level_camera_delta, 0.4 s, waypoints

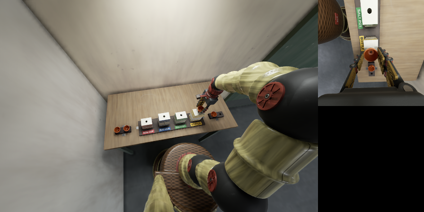R 315 695 374, 0 100 0, -17 0 99, 45. Camera 1723, 0 87 49, 100 0 0

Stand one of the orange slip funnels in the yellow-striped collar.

R500507500500500500495
